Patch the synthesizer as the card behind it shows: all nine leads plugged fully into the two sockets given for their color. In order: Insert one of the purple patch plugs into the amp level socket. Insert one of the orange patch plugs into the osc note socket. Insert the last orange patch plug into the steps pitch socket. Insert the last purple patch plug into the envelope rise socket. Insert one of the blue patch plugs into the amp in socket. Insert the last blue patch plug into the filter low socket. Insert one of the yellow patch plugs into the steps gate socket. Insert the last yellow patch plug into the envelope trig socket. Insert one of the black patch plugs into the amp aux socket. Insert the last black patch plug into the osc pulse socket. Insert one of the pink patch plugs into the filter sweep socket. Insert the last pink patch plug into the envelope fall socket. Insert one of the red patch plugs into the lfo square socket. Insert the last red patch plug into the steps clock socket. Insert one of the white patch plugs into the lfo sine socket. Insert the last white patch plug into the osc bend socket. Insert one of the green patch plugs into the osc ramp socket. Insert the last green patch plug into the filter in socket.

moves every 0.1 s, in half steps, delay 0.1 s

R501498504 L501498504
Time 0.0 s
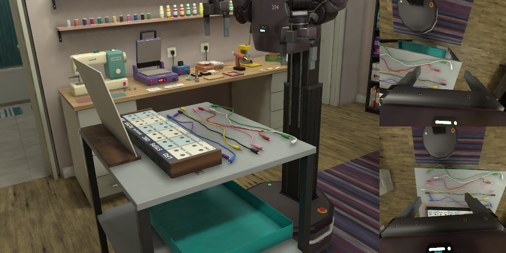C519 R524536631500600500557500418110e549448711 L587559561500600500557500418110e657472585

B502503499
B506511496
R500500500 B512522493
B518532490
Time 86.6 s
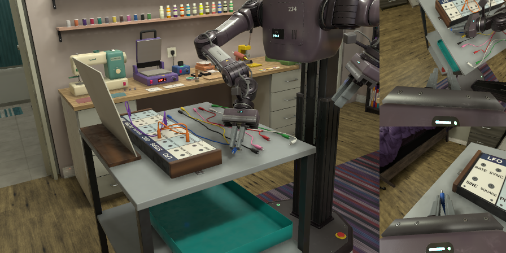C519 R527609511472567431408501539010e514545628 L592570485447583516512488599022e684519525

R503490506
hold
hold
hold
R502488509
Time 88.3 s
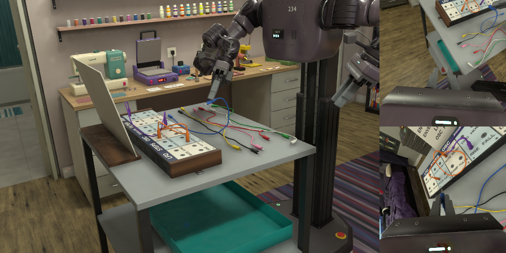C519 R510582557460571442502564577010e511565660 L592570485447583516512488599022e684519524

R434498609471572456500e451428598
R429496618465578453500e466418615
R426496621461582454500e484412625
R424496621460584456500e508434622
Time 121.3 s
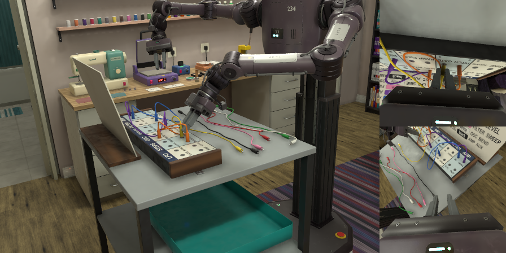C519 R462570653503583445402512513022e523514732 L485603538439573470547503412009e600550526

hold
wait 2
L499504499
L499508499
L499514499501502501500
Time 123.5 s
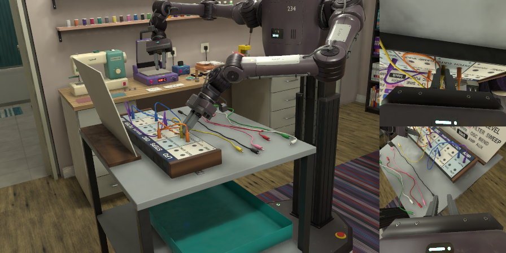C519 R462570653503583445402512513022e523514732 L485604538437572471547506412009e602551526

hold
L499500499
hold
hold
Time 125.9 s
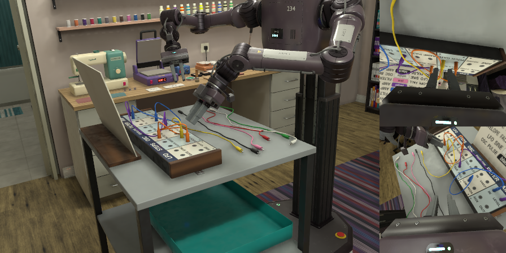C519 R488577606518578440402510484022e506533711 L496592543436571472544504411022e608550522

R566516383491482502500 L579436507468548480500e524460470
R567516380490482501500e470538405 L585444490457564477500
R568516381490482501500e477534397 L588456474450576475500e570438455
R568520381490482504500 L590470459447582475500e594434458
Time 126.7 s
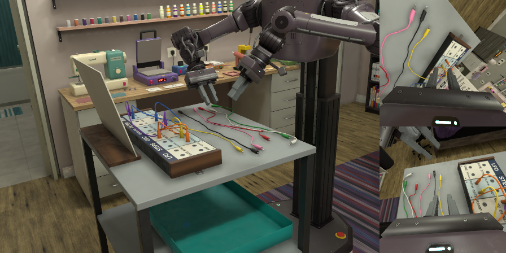C519 R517590554534570438411504455022e500549668 L532575531439578488444446437022e645530509

R537570439491490502500 L581492440450586486500
R524566462494494503500 L581490440450588489500
R512552478496496501500 L579490441451588493500
R505534490 L581492443452588495500
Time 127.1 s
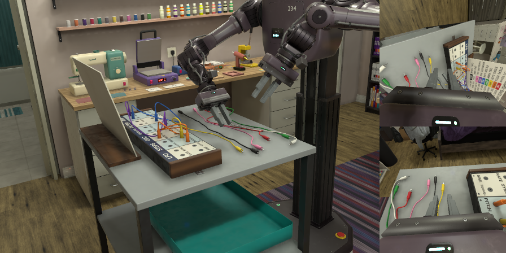C519 R524603541538568438414500448022e504554660 L548574519441580496420441498022e663524513

R501518499 L581492443451588496500
R501506501 L579492441452590501500
L579492441453590502500
L579492441455588504500
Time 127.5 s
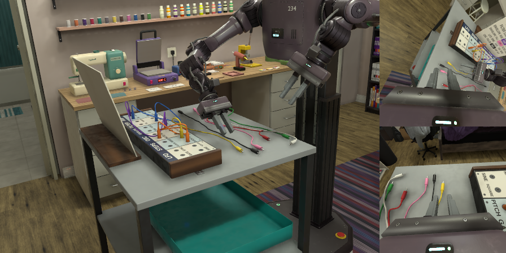C519 R525608540539567437415500448022e505556658 L568572503443582507448458574022e680517522

L576492444457584506500
L568492449464570505500
L560494456473554506500
L548494467483534505500
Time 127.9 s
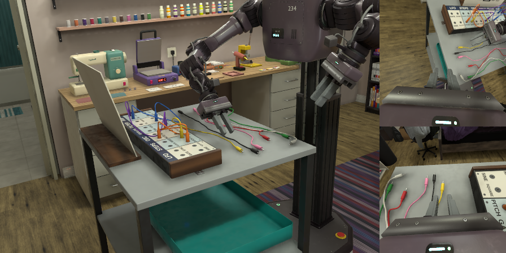C519 R525608539539568437415500448022e505556658 L583571492446583514495480598022e683515524

L538494476491516502500
L523496487
L512498495
L503500500499500499500
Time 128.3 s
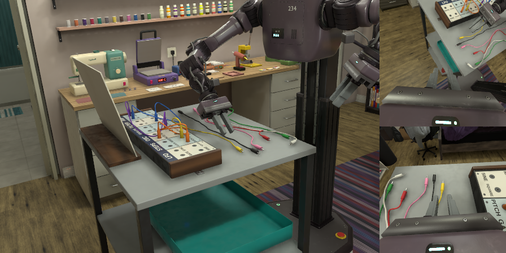C519 R525608540539568437415500448022e505556658 L592570486446583516512489599022e685514525

hold
L500498503
hold
hold
hold
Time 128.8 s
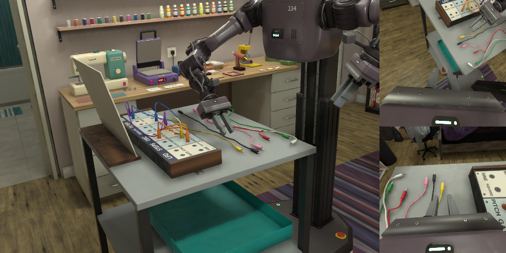C519 R525608540539568437415500448022e505556658 L592570485447583516512489599022e685514525

R498500504 L500498506
R497500506 L498498507
hold
L498498504
hold
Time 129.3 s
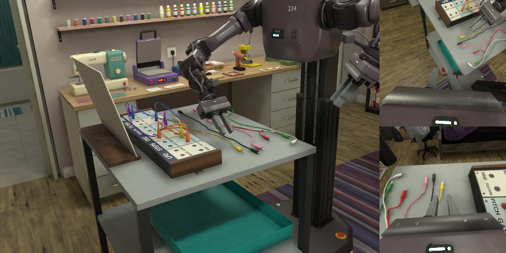C519 R524608540539568437415500448022e505556658 L591570486447583516512489599022e685514525

hold
R507500496500502500500
R512504486500504500500
R519508477500508500500
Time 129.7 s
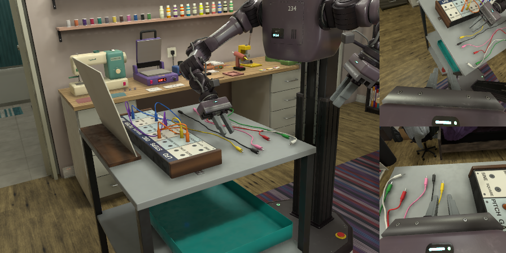C519 R525608539538568437414500449022e505556658 L591570486447583516512489599022e685514525

R523512471499512499500
R524518470499512499500
R520524471500514500500 L501498504
R517526477500514500500
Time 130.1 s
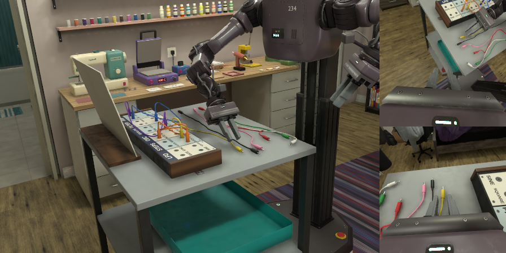C519 R530613531532567433410501457022e509560653 L591570486447583516512489599022e685514525

R511526485497512500500
R505518493497508500500
R503510497
R501502499500502500500
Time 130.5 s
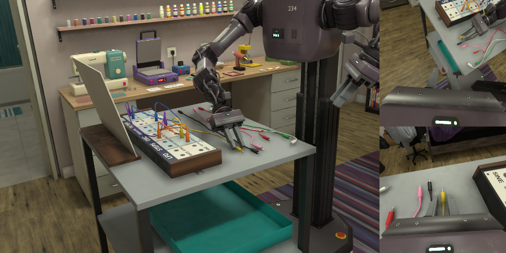C519 R532617528528567431407501463022e512562652 L591570486447583516512489599022e685514525

hold
hold
hold
R500498506500500500478
hold
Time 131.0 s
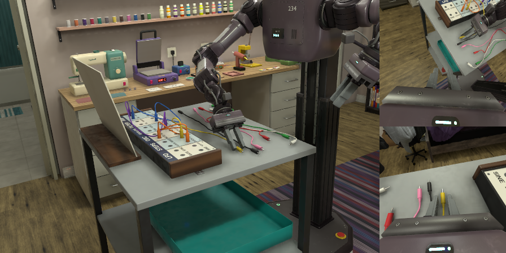C519 R532617528528567431407501463022e512563651 L591570486447583516512489599022e685514525

R500498503
hold
hold
hold
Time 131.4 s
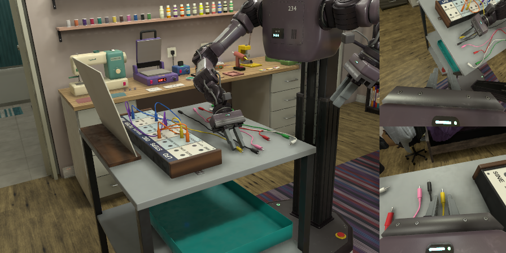C519 R532617528528567431407501463012e512563651 L591570486447583516512489599022e685514525

hold
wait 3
R500492506
R498482510
R495464518502506496500
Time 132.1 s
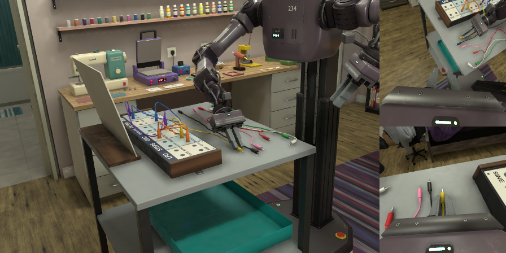C519 R532616529528567431407501464010e511562652 L591570486447583516512489599022e685514525

R492448527506518489500
R487434533515538475500
R484428539520556463500
R480428543522570453500
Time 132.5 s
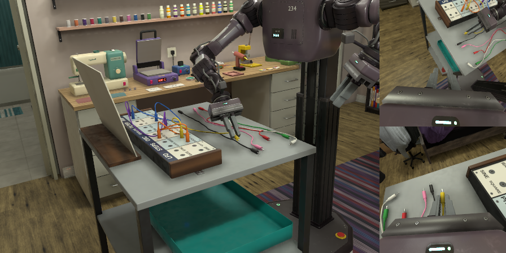C519 R529604534522569431403516485010e509561658 L591570486447583516512489599022e685514525

R474430545522578447500e504510513
R468434551518582446500
R462442556517586447500
R456452559514588447500
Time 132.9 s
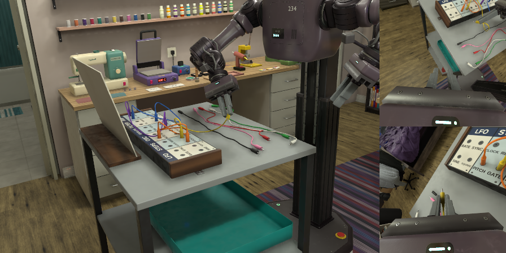C519 R524591543511573432420547537010e509563662 L591570486447583516512489599022e685514525

R450462561508588447500
R443474562505588449500e474470537
R440484562501588450500e457436550
R435490559498590450500e462438556
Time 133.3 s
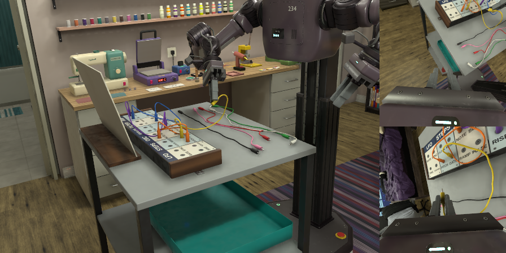C519 R511582557494576436492564577010e504556671 L591570486447583516512489599022e685514525

R431494555492590450500e476450548
R424494545489592453500e487472533
R421494532487592455500
R417496516482590457500
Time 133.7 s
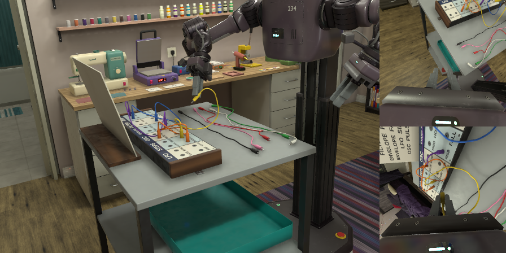C519 R497581567481578440555559559010e501550679 L591570486447583516512489599022e685514525

R413498503478590458500
R414498492475592461500
R416498482472590463500
R418500475466588466500
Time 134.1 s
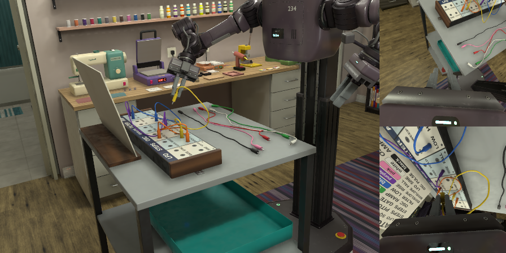C519 R478581568466578447592538497010e501551675 L591570486447583516512489599022e685514525

R422504474466582469500
R432524478470568476500
R443542482477552483500
R465556491486532491500
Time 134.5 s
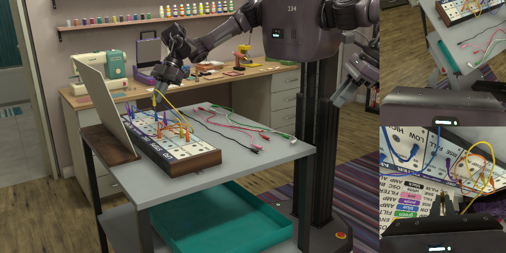C519 R461583561454576453577508437010e503555666 L591570486447583516512489599022e685514525

R486560497492512497500
R497552500496502501500
R501538504
R501522504500500500500
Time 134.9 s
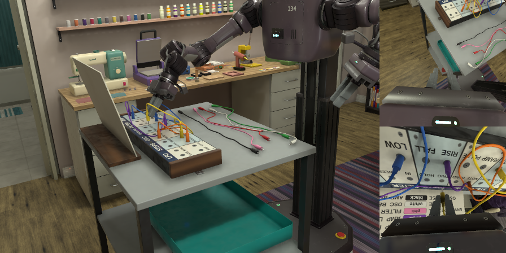C519 R456596559451575455567500426010e506559667 L591570486447583516512489599022e685514525

R501512501
R501504501
hold
hold
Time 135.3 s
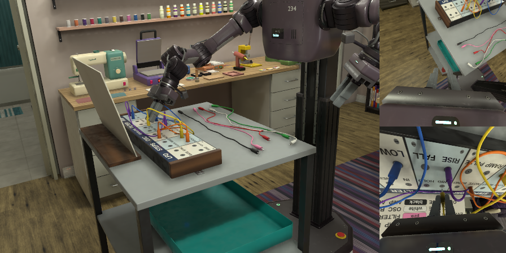C519 R456599560450575455567500426010e506560667 L591570486447583516512489599022e685514525

hold
R503500503
R503504503
R501508501
R501510501
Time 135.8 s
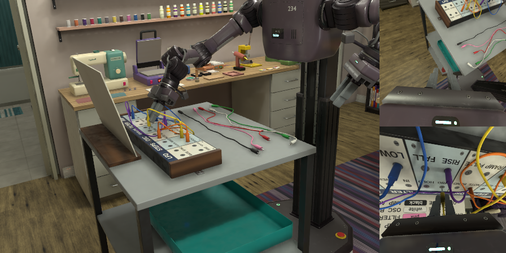C519 R456600560450575455567500426010e506560668 L591570486447583516512489599022e685514525

R501508501
R500508503
R500512503
R500514503
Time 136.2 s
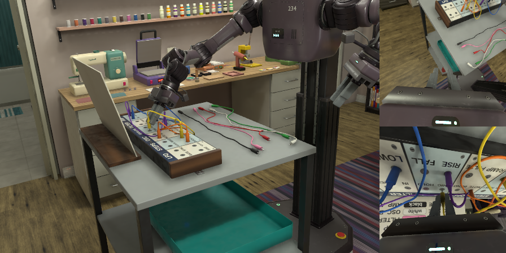C519 R456602560450574455567500426010e507560668 L591570486447583516512489599022e685514525

R500518503499500499500
R501522504
R501524504
R501526504
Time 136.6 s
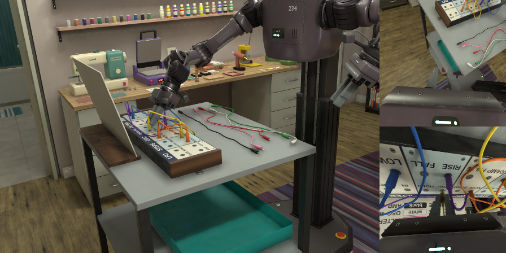C519 R456603560450573454567499426010e507561669 L592570486447583516512489599022e684514525

R501528504
R504532504
R504536504
R504542504
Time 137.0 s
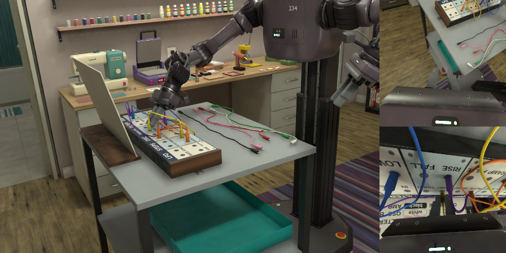C519 R456603560449572453567499425010e507561669 L592570486447583516512489599022e684515525

R503546506
R504550507
R504554507
R505558506
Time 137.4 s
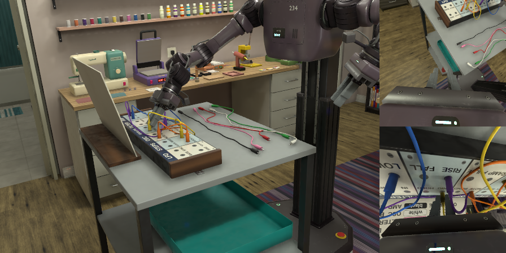C519 R456604560448571452566499425010e507561670 L592570486447583516512489599022e684515524

R505562506
R494504500500500500500
hold
R496502498
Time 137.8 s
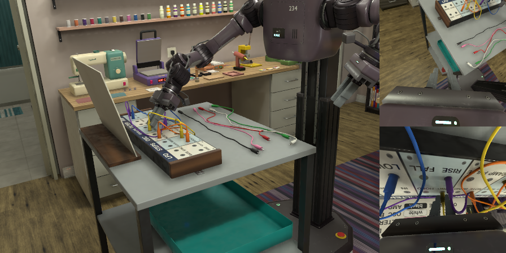C519 R456604560448572453567499425010e507562670 L591571486447583516512489599022e684515524

hold
L503498503
hold
hold
hold
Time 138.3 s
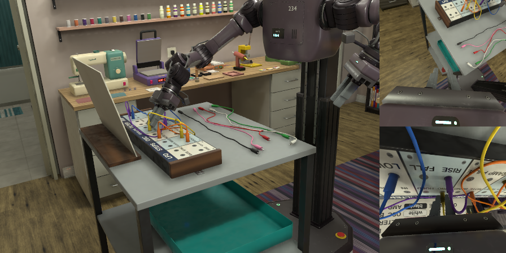C519 R456604560448571453566499425010e507562670 L591570486447583516512489599022e684515525

R497500500
hold
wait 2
R497506500503500497500
R497512500506500495500
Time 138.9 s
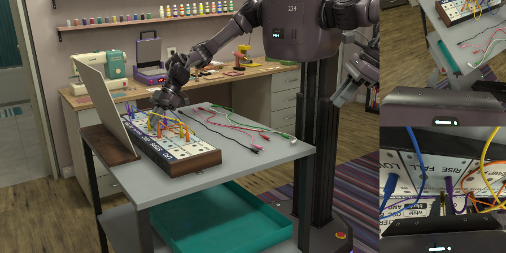C519 R456604560448572453566499425010e507561670 L591570486447583516512489599022e685514525

R497518500
R499524501
R500530503
R501536504
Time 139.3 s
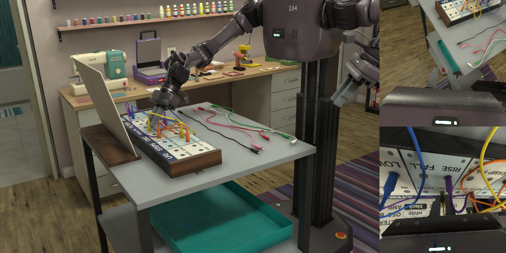C519 R456604560449573454566499425010e507561669 L592570486447583516512489599022e684514525

R501544504
R501550504
R503556506
R503562506
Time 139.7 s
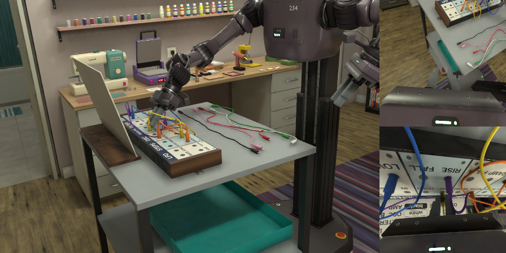C519 R456604560447571453566499425010e508562670 L592570486446583516512489599022e684515524

R504568507
R504574507
hold
hold
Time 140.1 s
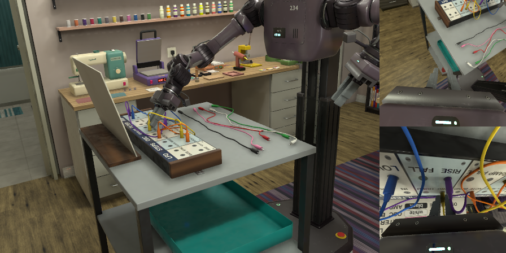C519 R456604560446569452565498424010e508562671 L592570486446583516512489599022e684515524

R505564506
R503554506
R501542504
R501530504
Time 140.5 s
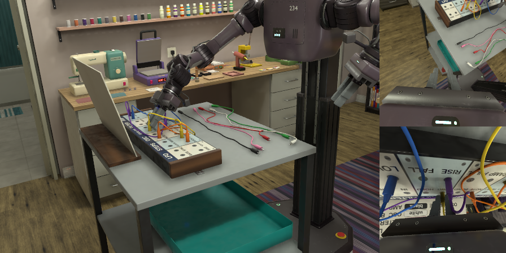C519 R456604560447571453566499425010e508562670 L592570486447583516512489599022e684515524

R500518503
R500508503e496492487
R501506501
hold
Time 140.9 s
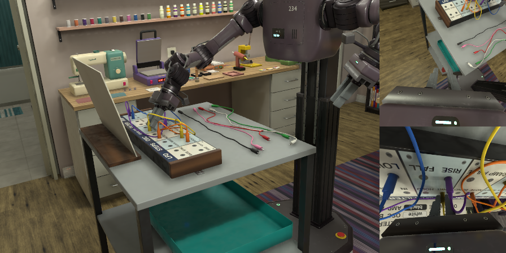C519 R456604560450573454566499425010e507561669 L591570486447583516512489599022e684515525

hold
R501498504500500500500
hold
hold
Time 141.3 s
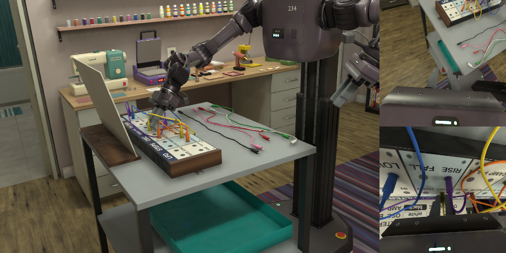C519 R456604560450573454566499425010e507561669 L591570485447583516512489599022e685514525

hold
R503498503500500500510
hold
hold
hold
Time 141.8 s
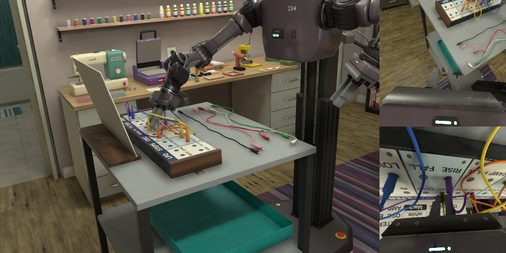C519 R456604560449573454566499425010e507561669 L591570486447583516512489599022e685514525

hold
R500498503
hold
hold
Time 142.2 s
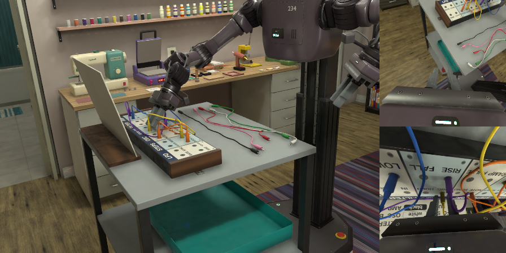C519 R456604560450573455566499425020e507561669 L591570486447583516512489599022e685514525

R501500504
R504498507
R509492513501500499500
R517478519
